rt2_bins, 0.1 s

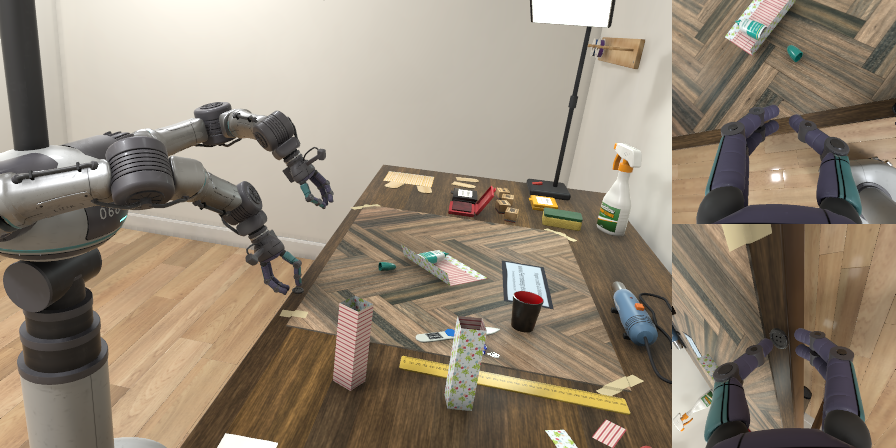R 402 107 773, 59 0 -81, -81 0 -59, 18, tips 0 -15 96, 8 14 97, -8 14 96. L 413 277 881, 64 5 -76, -21 -95 -24, 8, tips 0 10 96, 8 -9 97, -8 -9 97. Camera 664 -774 1226, -20 92 -34, 97 23 7

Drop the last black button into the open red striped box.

0 130 128 126 128 132 128 199 128 128 128 128 128 128 128 128 128 128 128 128 128 128 128 231 128 128 128 128 128 128 128 128 128
